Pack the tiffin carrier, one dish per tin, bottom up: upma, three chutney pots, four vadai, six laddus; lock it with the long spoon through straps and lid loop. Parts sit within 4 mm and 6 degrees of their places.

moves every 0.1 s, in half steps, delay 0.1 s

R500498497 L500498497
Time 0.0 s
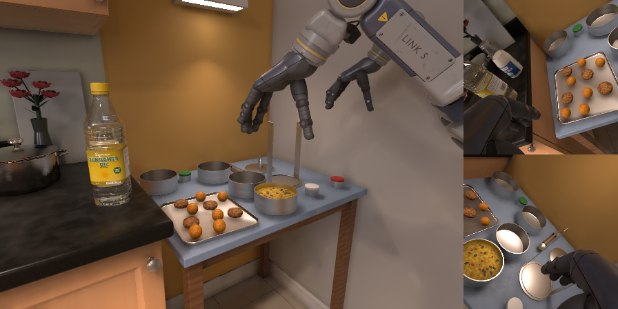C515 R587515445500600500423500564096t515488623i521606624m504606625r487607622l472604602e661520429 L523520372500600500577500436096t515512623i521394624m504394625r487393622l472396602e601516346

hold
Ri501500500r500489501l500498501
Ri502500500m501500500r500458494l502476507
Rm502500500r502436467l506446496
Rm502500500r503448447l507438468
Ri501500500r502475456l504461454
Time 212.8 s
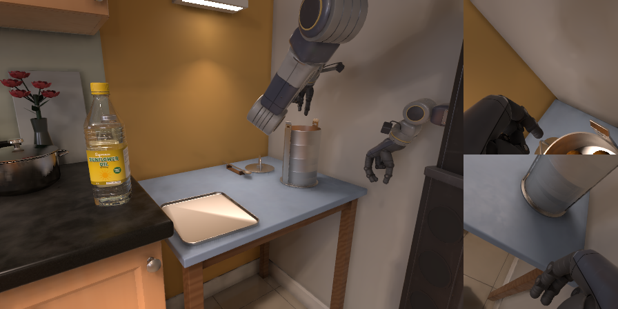C515 R621574449507599485459517589025t515526624i523567625m506567625r490540566l479539559e678528374 L571524515502599515509515402032t515486624i515421626m506456574r490459565l479461559e525521437

L441500479501536501500
L442508478501536501500
L444514479501538501500
L444518479499538501500
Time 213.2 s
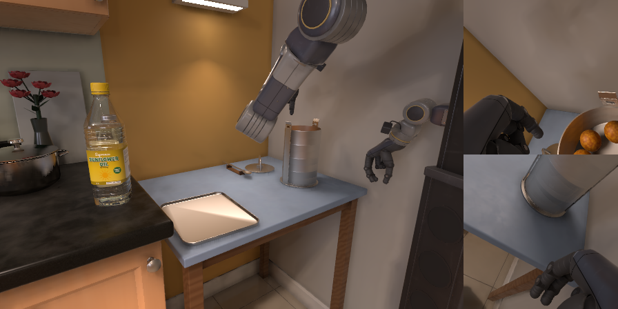C515 R621574449508599485459517589025t515526624i523567625m506567625r490540566l479539559e678528374 L558524511505599516482517403032t515486624i515421626m506456574r490460566l479461559e517525425

L445520478499538501500e471500464
L448522478499538501500
L449526479497538503500
L449528479496538504500
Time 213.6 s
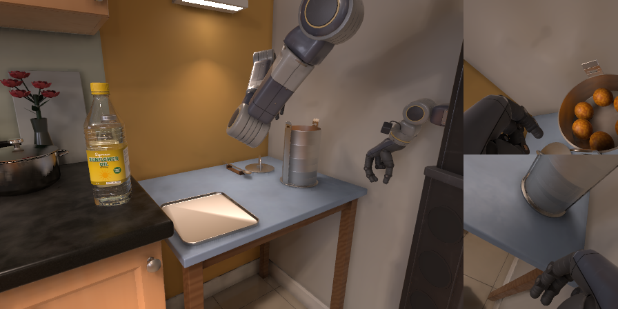C515 R621574449508599485459517590025t515526624i523567625m506567625r490540566l479539559e678528374 L546528507509599513455516412032t515486624i515421626m506456574r490460566l479461559e511526417

L452530479496538504500
L457532478497538506500
L457534478497538506500
L457534478497536506500
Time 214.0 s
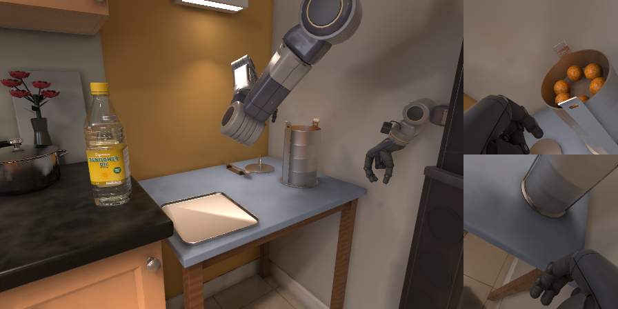C515 R620574449508599485459517590025t515526624i523567625m506567625r490540566l479539559e678528374 L536535502509599508431512428032t515486624i515421626m506456574r490460566l479461559e507524414

L459534478497536506500
L464534480496534507500
L471526484497528506500
L480516488497520503500
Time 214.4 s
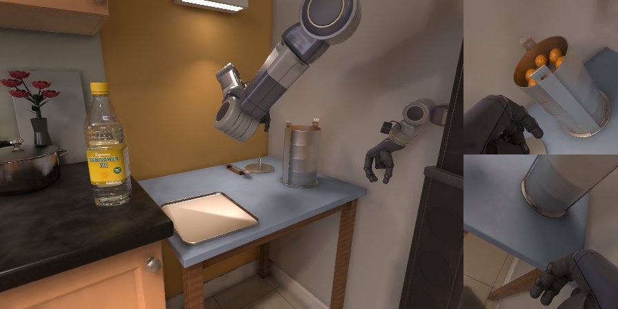C515 R620574449508599485459517590025t515526624i523567625m506567625r490540566l479539559e678528374 L526543498506600503414507449032t515486624i515421626m506456574r490460566l479461559e504521415

L490506493499510501500
L499502496
hold
hold
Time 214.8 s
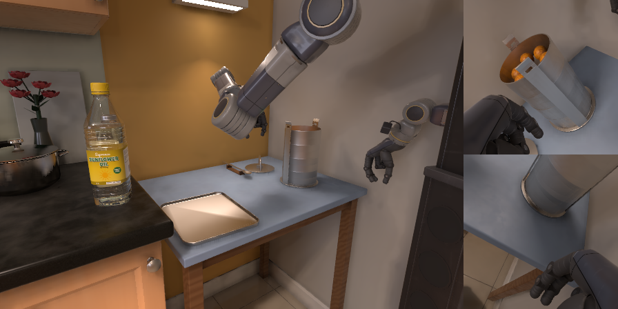C515 R620574449508599485459517590025t515526624i523567625m506567625r490540566l479539559e678528374 L523546496505600502410506458032t515486624i515421626m506456574r490460566l479461559e503520416

hold
L501498499
L503498500
hold
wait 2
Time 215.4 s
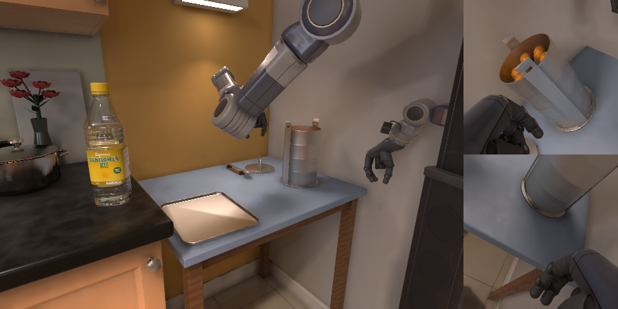C515 R620574449508599485459517590025t515526624i523567625m506567625r490540566l479539559e678528374 L523546496505600502410506457032t515486624i515421626m506456574r490460566l479461559e503520416

Li500499500m500500501
Lt500506501i501492501m500499512r500501505l500500501
L503500497t500515501i503483501m499490532r499498525l501503513
Lt500522499i505478499m498461546r497474550l499491538
Lt500520498i505482498m498441538r496441549l495459547
L501498499m499455519r497441530l492435529
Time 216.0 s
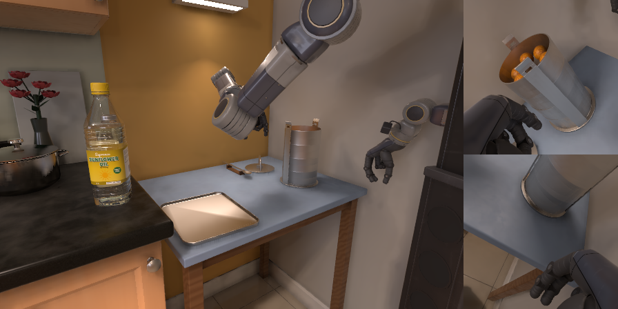C515 R620574449508599485459517590025t515526624i523567625m506567625r490540566l479539559e678528374 L524546496505600502410506457059t515500625i518404627m505447607r489458593l480464575e503520416

Lm500474502r500463508l494447507
Lm500489499r501483498l499473494
Lr501491498l500490495
hold
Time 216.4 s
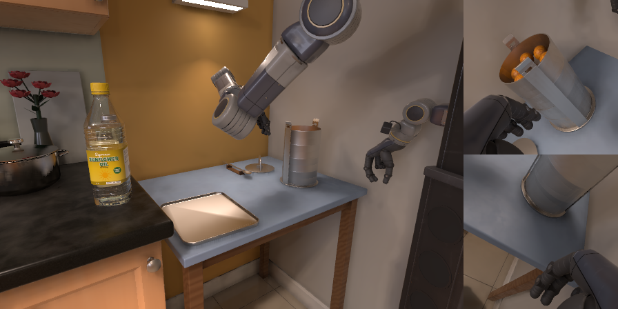C515 R620574449508599485459517590025t515526624i523567625m506567625r490540566l479539559e678528374 L524546496505600502410506457096t515512623i521396625m504398625r487400623l472401605e503520416

hold
Lm500499500
hold
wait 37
B506503495
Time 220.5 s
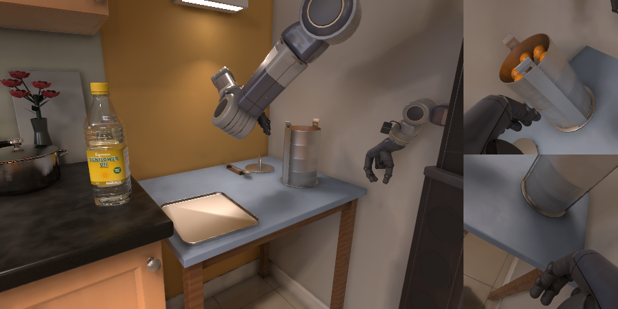C515 R620574449508599485459517590025t515526624i523567625m506567625r490540566l479539559e678528374 L524546496505600502410506457096t515512623i521396625m504394625r488394622l472396602e503520416

B517510487
B530517477
B541522470
B549526465
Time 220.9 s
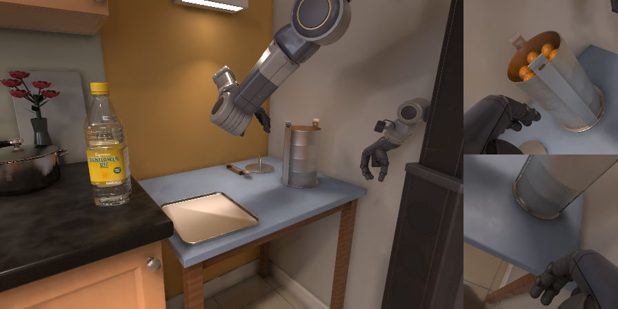C515 R618573455506599485463516592025t515526624i523567625m506567625r490540566l479539559e673528377 L524545507505600502408505462096t515512623i521396625m504394625r488394622l472396602e500520426

B552527462
B550526462
B544524466
L506494492501500501500 B536520473
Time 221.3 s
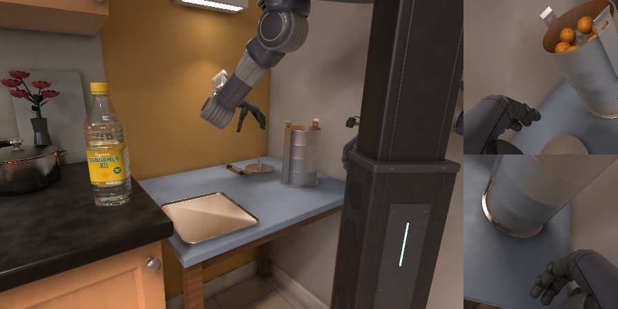C515 R611574475505599484474517595025t515526624i523567625m506567625r490540566l479539559e657528390 L523546538506600501404506473096t515512623i521396625m504394625r488394622l472396602e491520457

B525513481
B512506491
hold
hold
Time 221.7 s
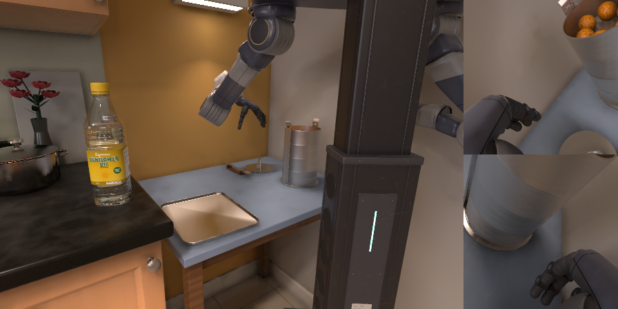C515 R609574483504599483478517596025t515526624i523567625m506567625r490540566l479539559e650528396 L524546550505600501403505477096t515512623i521396625m504394625r488394622l472396602e487520474

hold
hold
hold
hold
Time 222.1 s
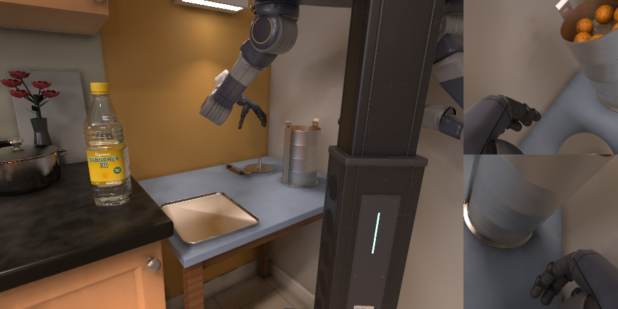C515 R609574482504599484478517596025t515526624i523567625m506567625r490540566l479539559e650528397 L525546548505600501403505477096t515512623i521396625m504394625r488394622l472396602e488520474

hold
hold
hold
hold
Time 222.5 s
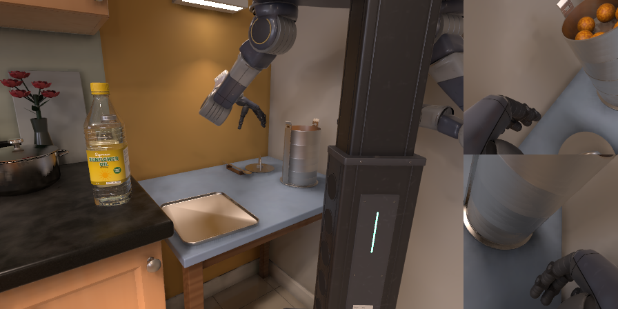C515 R609574482504599484478517596025t515526624i523567625m506567625r490540566l479539559e650528397 L524546549505600501403505477096t515512623i521396625m504394625r488394622l472396602e487520474

hold
hold
hold
hold
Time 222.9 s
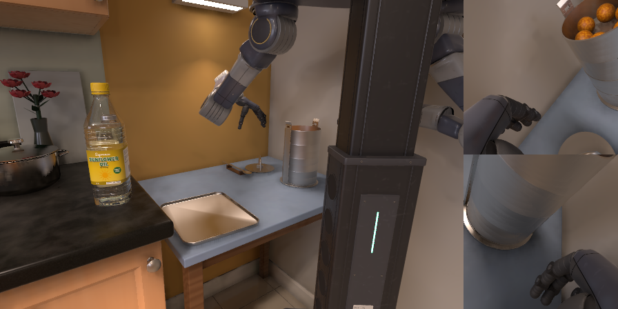C515 R609574482504599484478517596025t515526624i523567625m506567625r490540566l479539559e650528397 L524546549505600501403505477096t515512623i521396625m504394625r488394622l472396602e488520474

hold
hold
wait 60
L507512502500504500500t500496501i500501500m500502500r500502500l500501501
L514528506500508500500t500486501i500510500m500510500r500510500l500507504
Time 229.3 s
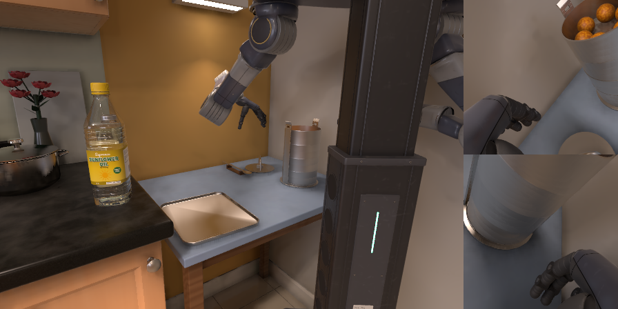C515 R609574482504599484478517596025t515526624i523567625m506567625r490540566l479539559e650528397 L524546549505600501403505477096t515512623i521396625m504394625r488394622l472396602e488520474

L518536507500508500500t500484501i500511500m500512500r500512500l500508504
L517538509501508501500t500487500i501509499m500512500r500512500l500509504
L520546509501512501500t500488500i501510499m500512500r500512500l500509504
L522552512500514500500t500494500i500511500m500512500r500512500l500509503
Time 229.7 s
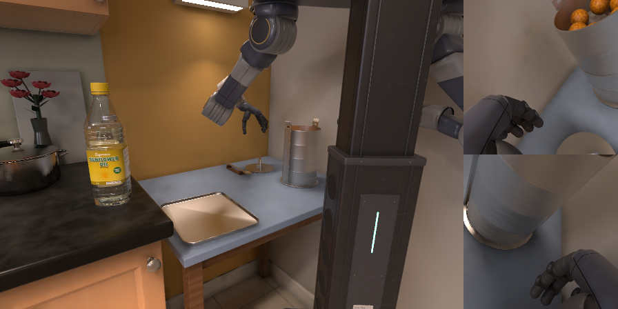C515 R609574482504599484478517596025t515526624i523567625m506567625r490540566l479539559e650528397 L527553551505600501402505483075t515496624i521408625m504405625r488405622l472404606e490520476

L522554512500514500500t500493500i500506500m500510500r500505500l501510502
L520554512501512501500t500497500i500505500m500505500r500505500l501506500
L520554509501514501500t500496500m500501500r500503500l500503500
L517552506501514499500t501484498i500509499m500503499
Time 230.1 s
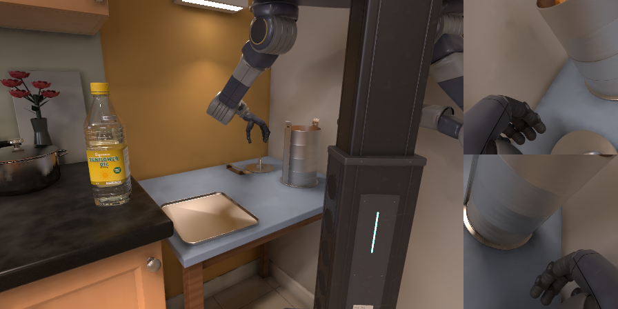C515 R609574482504599484478517596025t515526624i523567625m506567625r490540566l479539559e650528397 L532565554505600500400505493056t515488624i521417625m504418625r488415622l473416609e494520481

L513546504501510499500t500496500i500503500m500502500
L507538502500508500500t500503500i500499500m500501500
L504530499500506500500i500496501
L503524500501506501500
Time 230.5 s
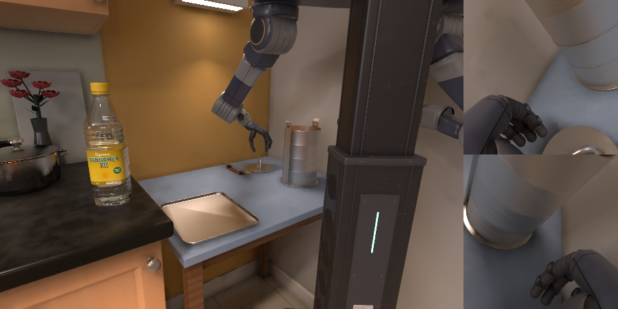C515 R609574482504599484478517596025t515526624i523567625m506567625r490540566l479539559e650528397 L535576555505600499400505502046t515482624i521422625m504420625r488418622l472416609e498519485

L501512499
L501502499
hold
hold
L500520497500500497500t500495500i500504500m500504500r500504500l500503500
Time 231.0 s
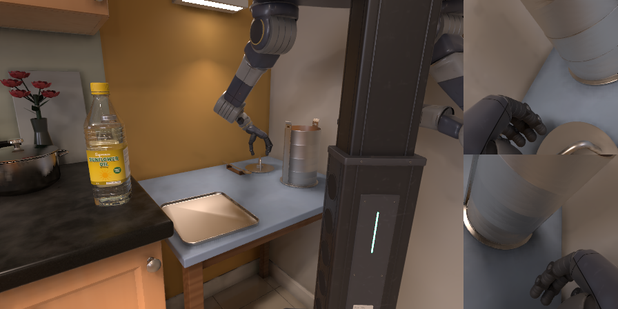C515 R609574482504599484478517596025t515526624i523567625m506567625r490540566l479539559e650528397 L535579555505600500400505505053t515487624i521419626m504419625r488418622l472416609e499519486

L499544499i500505500m500505500r500505500l500504500
L500554500t500495500i500505500r500505500l500504500
L501552499t500496500i500505500m500505500r500505500l500504500
L501542499t500496500i500506500m500505500r500505500l500504500
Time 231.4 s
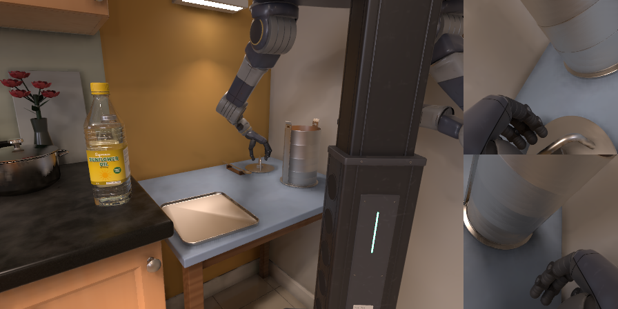C515 R609574482504599484478517596025t515526624i523567625m506567625r490540566l479539559e650528397 L535587555506600499400506505044t515483624i521424626m504424625r488423622l472420609e502519487

L500526497i500506500r500505500l500504500
L500510497t500497500i500506500m500504500r500505500l500504500
Lt500496500i500506500m500504500r500505500l500504500
Li500503500m500504500r500505500l500504500
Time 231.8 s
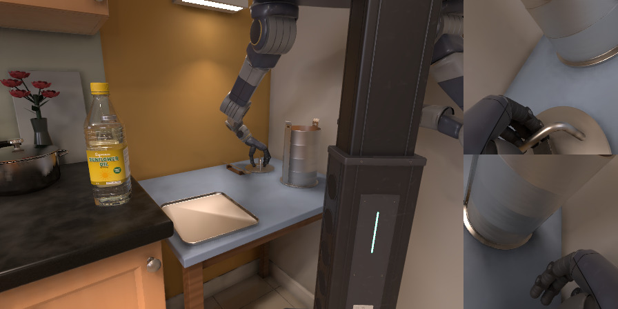C515 R609574482504599484478517596025t515526624i523567625m506567625r490540566l479539559e650528397 L535594555506600500400506505034t515479624i521430626m504429625r488429622l472425609e505519489

Lt500496500i500500499m500504500r500505500l500505500
Lt500496500m500504500r500505500l500505500
Lt500501500i500499500m500504500r500505500l500505500
Lt500496499i500502500m500501500r500503500l500505500
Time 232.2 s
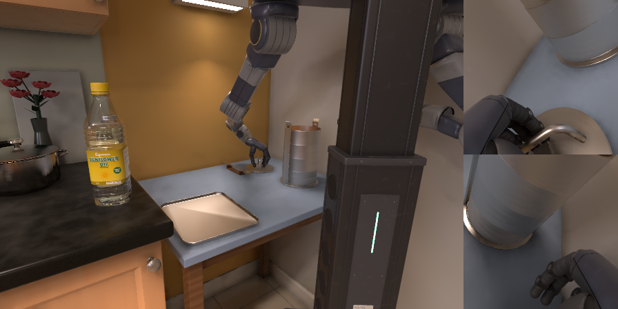C515 R609574482504599484478517596025t515526624i523567625m506567625r490540566l479539559e650528397 L535594555506600500400506505028t515476625i521432625m504433625r488435622l472430609e505519489

L501496499t500488497i500507499m500502499
L500486500t501479494i499510497m500503498
L501470499500498500500t501479494i499511497m500505498e482498493
L504450496500496500500i499512497m500507498r500501500l501502500
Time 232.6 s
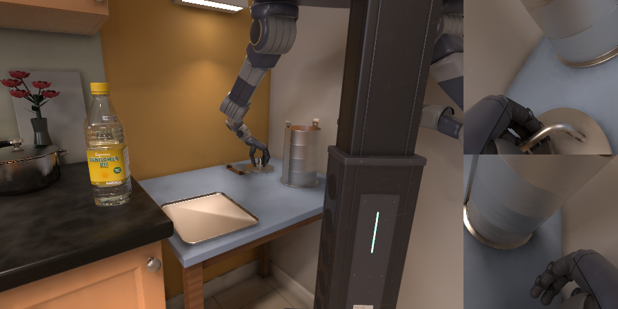C515 R609574482504599484478517596025t515526624i523567625m506567625r490540566l479539559e650528397 L535593556506600500400506505025t515473624i521434625m504433625r488438622l472435609e504519489

L507432493500494500500t502482495m500508498
L511414492500488500500
L517402489500482500500
L521398488500478500500
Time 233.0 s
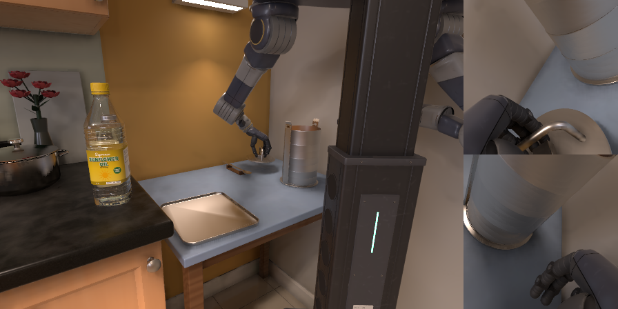C515 R609574482504599484478517596025t515526624i523567625m506567625r490540566l479539559e650528397 L536579555506600500400506499024t515472624i520434625m504434625r488439622l473437609e498521483

L523396486500478500500e482504478
L523396483500478500500e483500486
L526398481499478499500e487500490
L530402474499478499500e492500494
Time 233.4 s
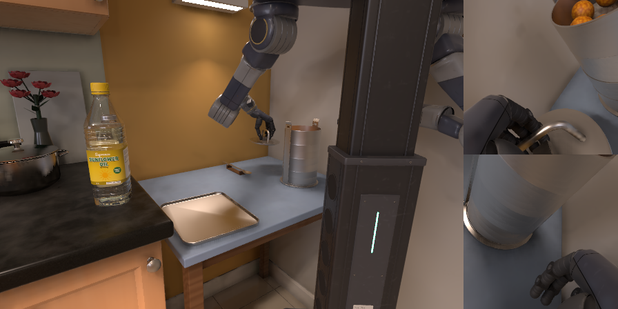C515 R609574482504599484478517596025t515526624i523567625m506567625r490540566l479539559e650528397 L541557552505600501402505483023t516472624i520434625m504434625r488439622l473437609e494522478

L535404470500478500500e494498497
L540412458500478500500e497500497
L548424449500478500500
L556444437499478499500
